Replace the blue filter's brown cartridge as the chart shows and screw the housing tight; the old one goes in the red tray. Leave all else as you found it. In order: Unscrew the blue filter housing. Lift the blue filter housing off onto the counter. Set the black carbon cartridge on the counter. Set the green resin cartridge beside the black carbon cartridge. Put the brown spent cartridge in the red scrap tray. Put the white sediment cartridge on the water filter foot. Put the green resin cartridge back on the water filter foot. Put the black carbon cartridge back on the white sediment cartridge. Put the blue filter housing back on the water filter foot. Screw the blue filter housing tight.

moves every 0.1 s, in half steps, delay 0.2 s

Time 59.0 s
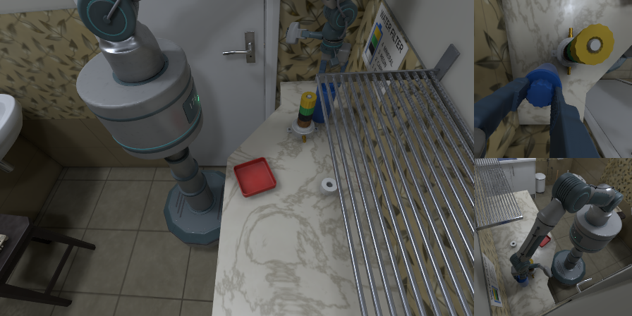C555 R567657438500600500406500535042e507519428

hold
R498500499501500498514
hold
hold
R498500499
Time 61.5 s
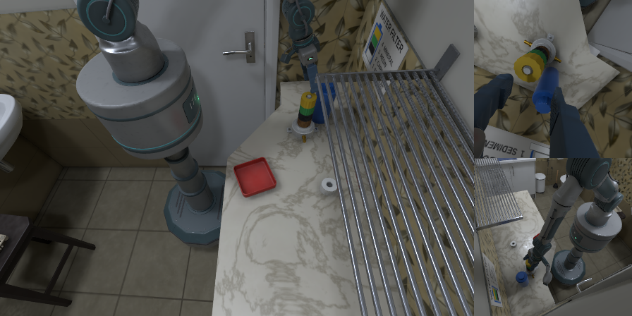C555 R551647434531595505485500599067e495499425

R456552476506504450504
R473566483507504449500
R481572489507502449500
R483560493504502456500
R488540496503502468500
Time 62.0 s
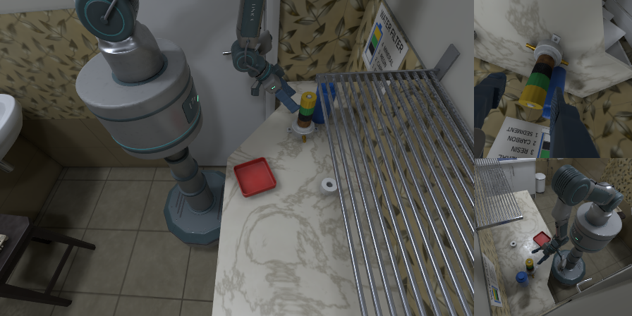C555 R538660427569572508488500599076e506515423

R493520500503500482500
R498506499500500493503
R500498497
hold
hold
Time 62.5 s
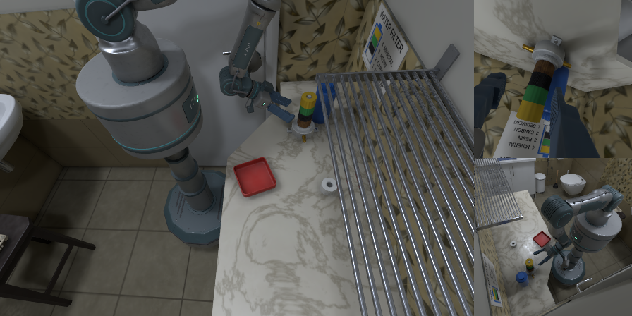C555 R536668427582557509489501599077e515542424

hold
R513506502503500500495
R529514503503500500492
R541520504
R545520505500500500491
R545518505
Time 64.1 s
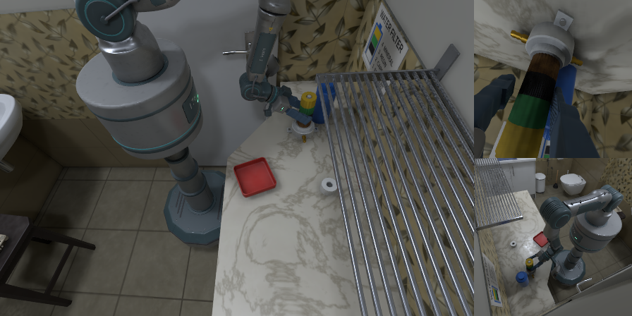C555 R553675427582557509489500599064e516545423

R497498500500500500460
R497498500500500500490
R497498500500500500490
R497498500500500500490
hold
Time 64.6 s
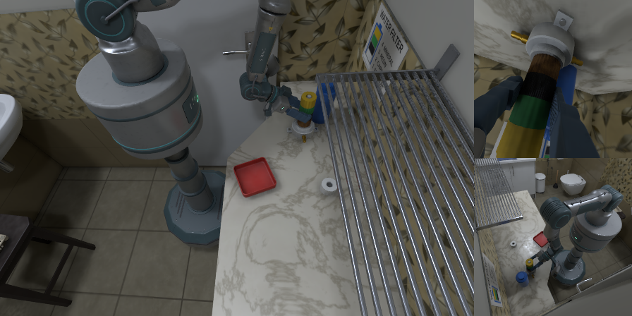C555 R553675427582557509490500599052e516545423

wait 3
R497474500
R497446500
R497416500
R497398500
R497392500
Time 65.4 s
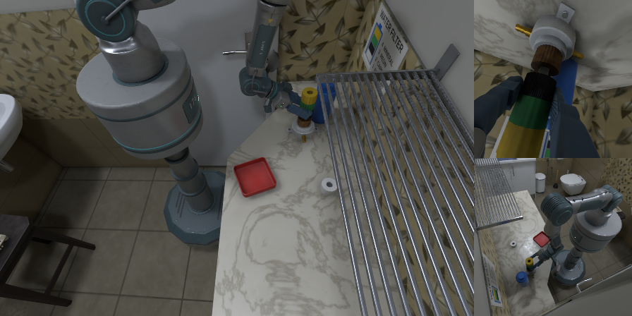C555 R553668427581557509490500599052e515540423

R497396498
R491418484498502499500
R486448468498506499500
R481488447501510498500
R476526437501514498500
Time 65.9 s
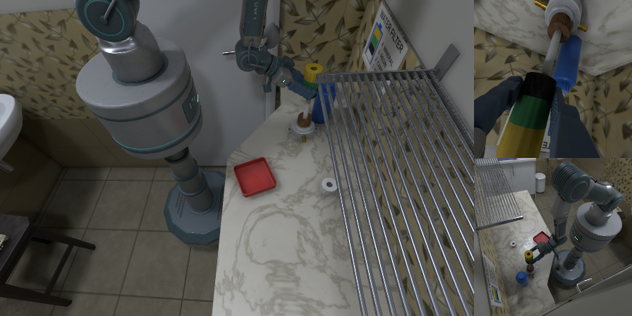C555 R551644425581558508490500600052e505513421

R478558438500514500500
R479576446498512499500
R480584452498510499500
R480586455500510500500
R479586456500512500500
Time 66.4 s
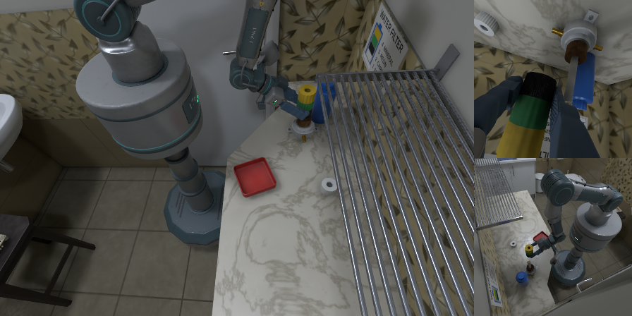C555 R546657410582557499501500600052e510524411

R480588459500510500500
R483590461500510500500
R485588465500508500500
R489578478499506502500
R492564490
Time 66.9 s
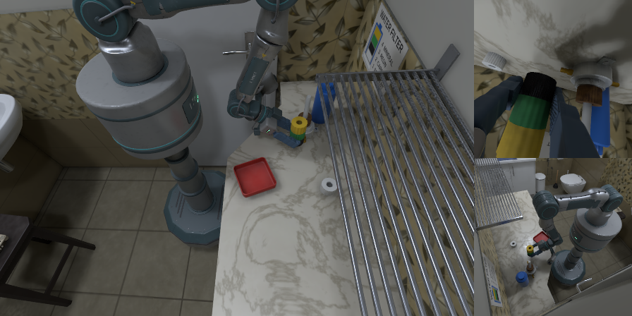C555 R542681399582557492511499599052e517552402

R496540499
R497520500
R499510502
R497510500
hold
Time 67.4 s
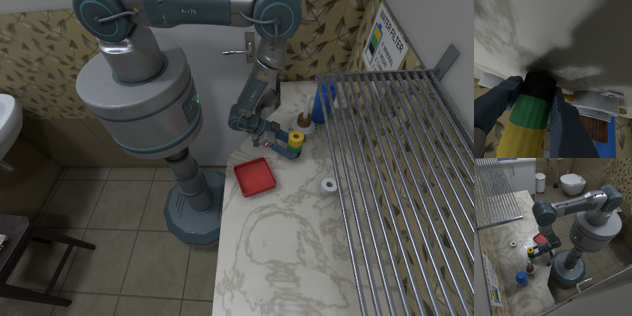C555 R541694397581557490512500599052e517567400

hold
hold
R500500500500500500518
hold
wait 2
R494496501
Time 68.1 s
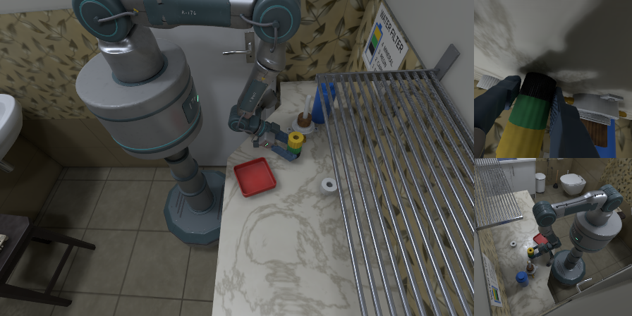C555 R541696397581558490512500599064e517569400

R481490506498498499500
R465484512
R438476515500498500500
R417468520501498498500
R421462547501490498500
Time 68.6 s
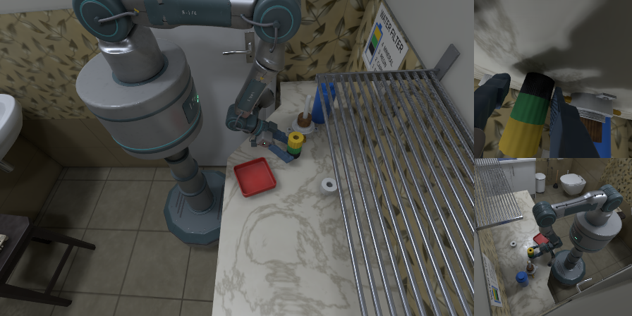C555 R537694398581557490511500599070e517569400

R439462577500480500504
R470458596498474499500
R502456599498474499507
R546456581500480500500
R581460559503486500495
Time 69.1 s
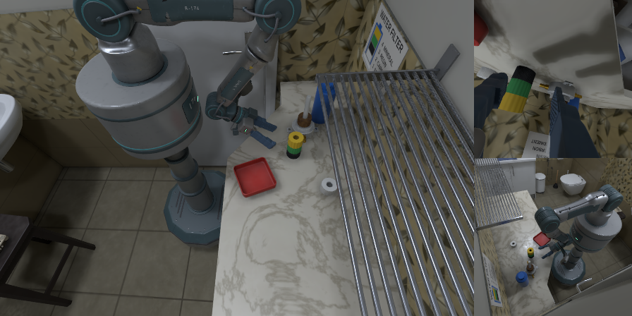C555 R521685413582557501499500600074e518568413

R592482533
R586508514500498500492
R573520507
R564520506500500500495
R549516500
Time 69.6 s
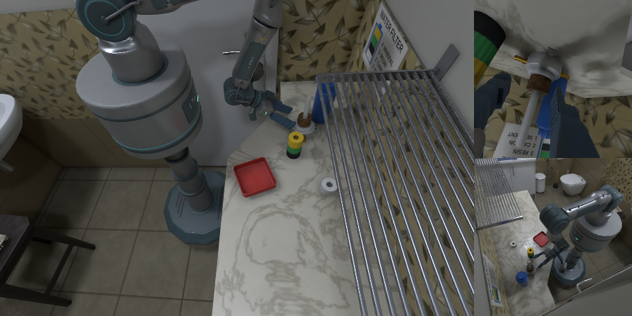C555 R540680427581557510488500599069e517553424

R535510495500502500460
R516504494500502500460
R503500500500500500460
R500500503500500500490
R500500503502500501490
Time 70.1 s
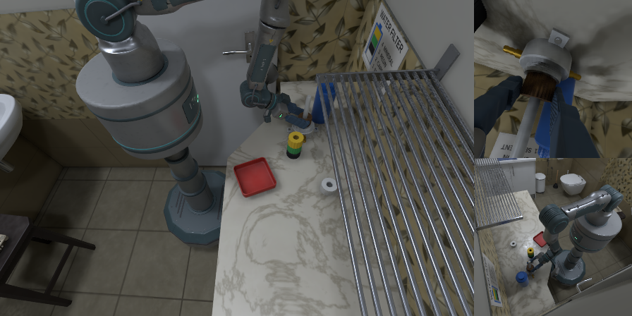C555 R552684427582557508489500599052e517554423

R500500503502498501490
hold
hold
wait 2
R500478503
R500452503
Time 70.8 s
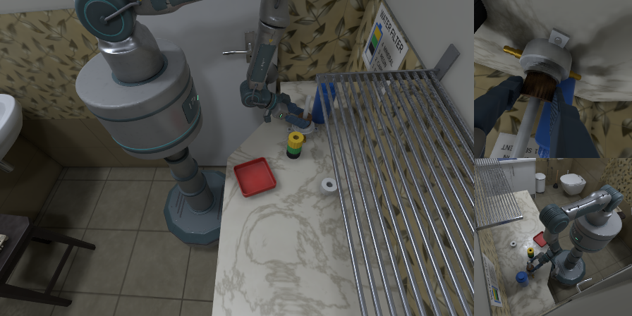C555 R552684427582557508490500599052e517554423

R500422503
R500406503500498497500
R500396503
R500396503
R500396503
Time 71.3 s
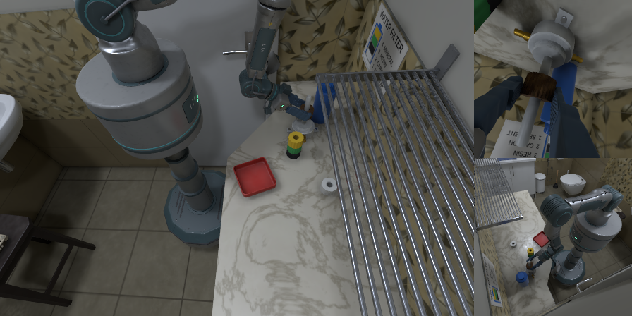C555 R552670427581558508490500599052e515539423

R498400499
R488420489501496498500
R472448473501494498500
R451480451500490500500
R438508435500488500500
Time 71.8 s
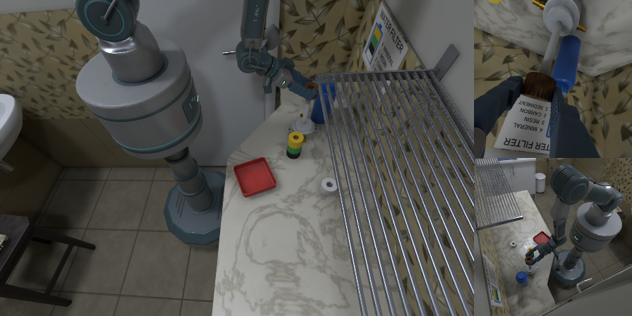C555 R552645426581558509489500599052e505514421

R433532429501490498500
R433546431500490500500
R435552435500492500500
R435552435500492500500
R435552435500492500500
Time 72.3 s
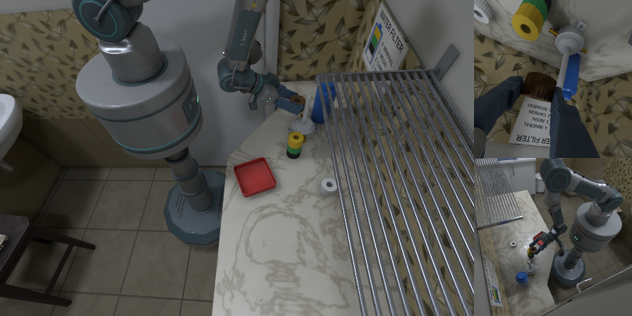C555 R536649411580557517479500598052e507520395

R437552434499494502500
R438554435499496502500
R437554436499496502500
R437552436
R437552436
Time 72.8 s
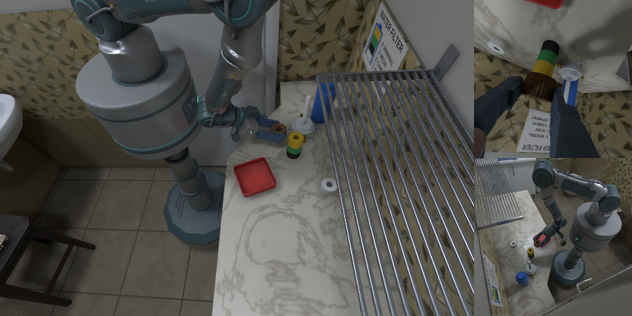C555 R520663393579557522473500596052e499540358

R440552436
R443550438
R451542451
R464530465
R483514483
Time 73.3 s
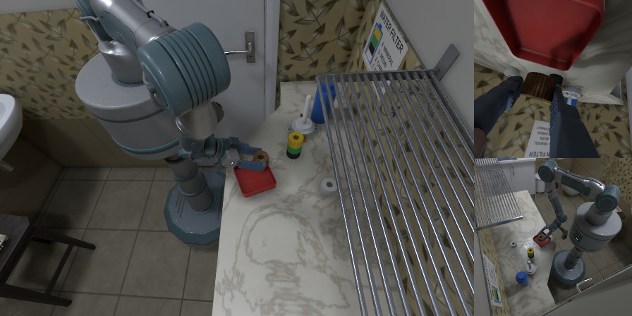C555 R504678376579556523472500596052e473555329

hold
R499498502
hold
R497500500
R494514505500498500500
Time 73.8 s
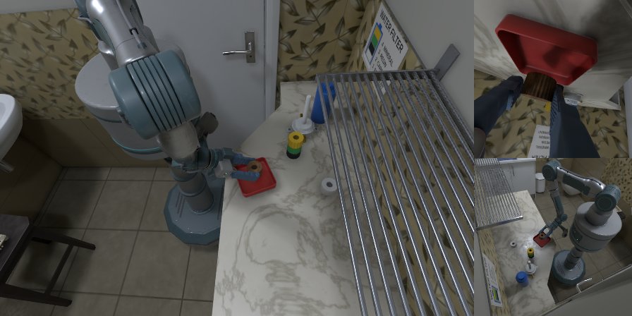C555 R499682371579557523472500596052e465558324

R491528509
R493540507500498500500
R495544507
R497534505
R498518503
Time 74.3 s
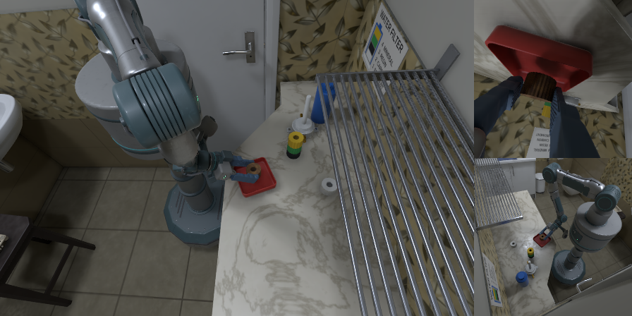C555 R498688372578557524471500596052e464564323

R499512502
R499510502
hold
hold
R497506500500500500518
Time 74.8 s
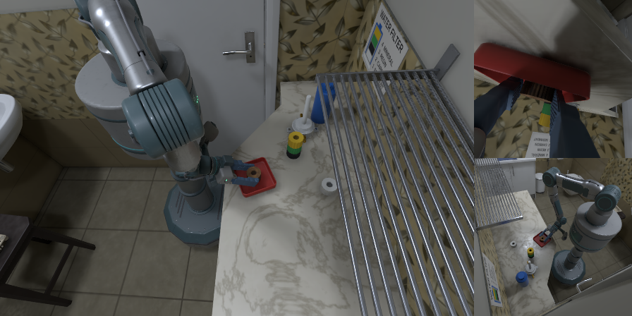C555 R498694372579557524470500595052e464570324

hold
hold
hold
hold
hold
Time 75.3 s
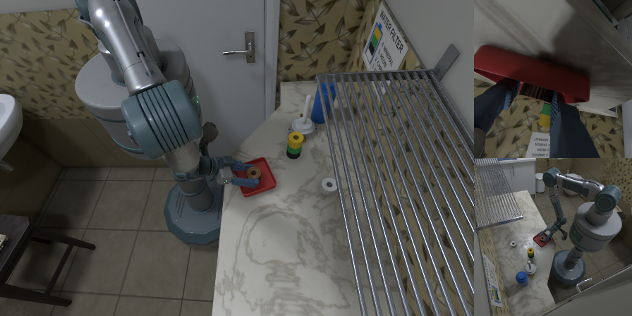C555 R498695372579557524470500595066e464571323

R495488504
R490476508
R488458506500502500500
R491440499
R512444486500500500500
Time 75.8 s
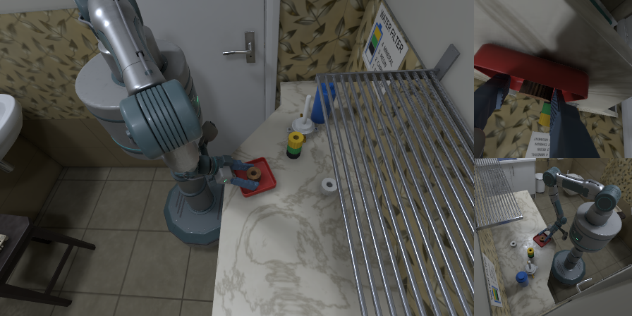C555 R497693373579557524470500595070e463570323

R545468478500496500500
R579490467500492500503
R603500457500488500500
R615504451500488500505
R616508449498488499500
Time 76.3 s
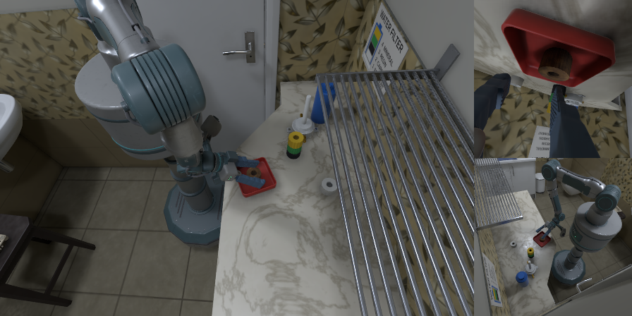C555 R505683368578557526469500595070e469556327

R613510450500490497500
R609512452500490497500
R595510459498492499503
R571508469497494500500
R543502481
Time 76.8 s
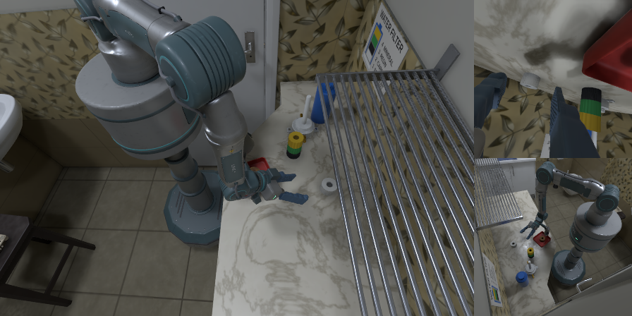C555 R536686354574557535458499591075e483555336

R515500493
R500498500
hold
hold
hold
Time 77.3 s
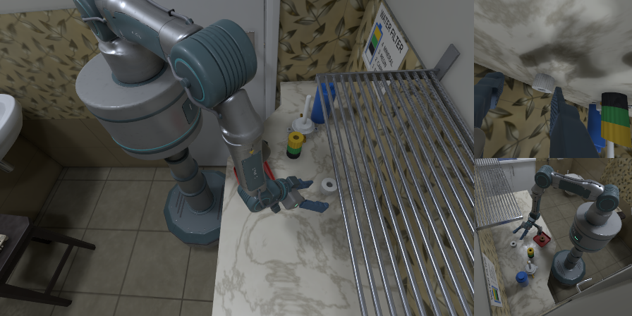C555 R547688349573558537455500589078e486557339

hold
R498498503
hold
R499498504
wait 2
R509504511501496498496
R522512520501494498493
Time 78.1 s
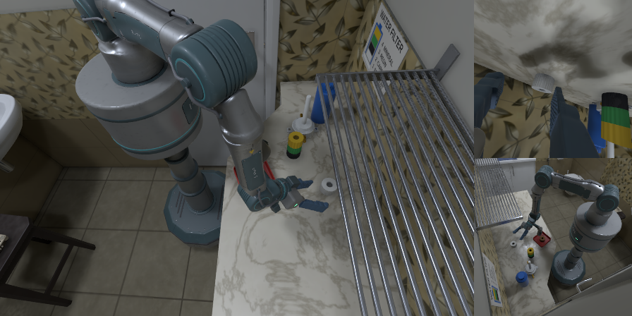C555 R547688349573558536455500589078e486558339

R534520528500492500500
R541520531500492500500
R541518531500492500497
R538514529500492500493
R530512521
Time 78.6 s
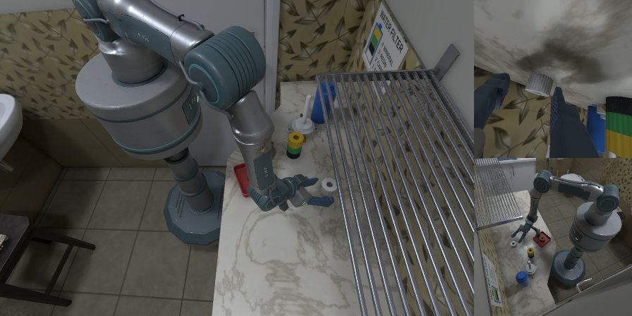C555 R554692354571557541450500587071e490563343

R520506509498498499500
R509500504
hold
R499498502500500500500
R499498502500500500460
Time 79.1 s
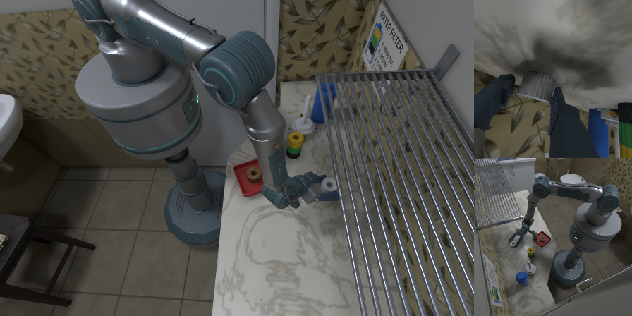C555 R561696358569557544447500585064e494568348

R499498502500500500460
R496498502500500500460
R496496502500500500460
R499496502500500500490
R499496502500500500490
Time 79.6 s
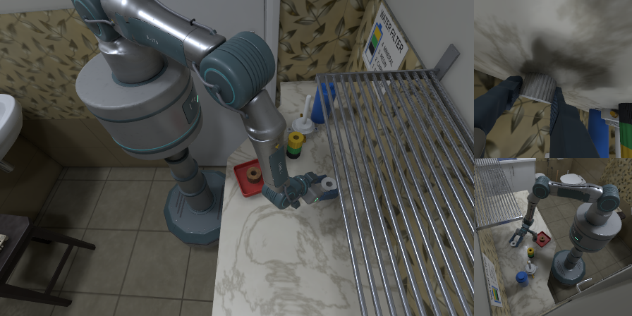C555 R561696358569557544447500585053e494568348

R498498503500500500490
hold
hold
R499496502
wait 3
R497472505
R496448512498502499500
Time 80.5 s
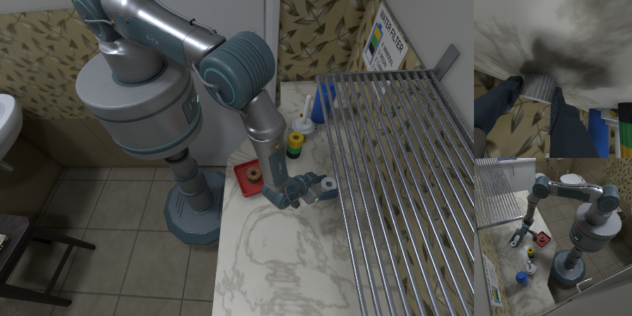C555 R561696358569557544447499585052e494568348

R492432536500508500500
R484428562500514500500
R479428578500516500500
R479432586500516500500
R479434586501516498500
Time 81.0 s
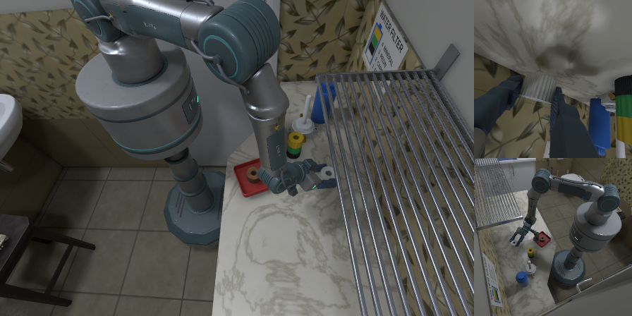C555 R560683365572557539452500588052e497553352

R479434583501514498500
R479434583501514498500
R479434586503514500500
R479434586501514498500
R479434586501514498500
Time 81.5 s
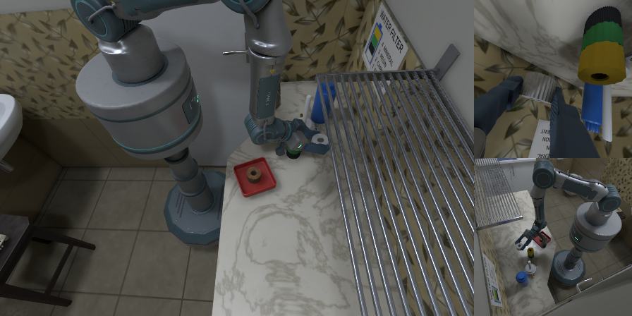C555 R554665387577558527466500594052e504533370

R478436584501514498500
R481438587500514500500
R492448592500514500500
R503460593501514498500
R513478580501510498500
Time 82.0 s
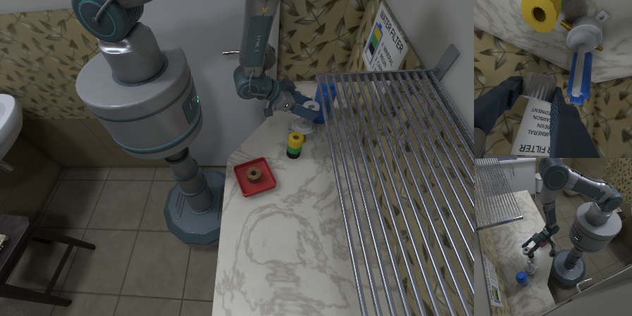C555 R549649410580558516480500598052e506517397

R515490559500506500500
R509496529500504500500
hold
hold
hold
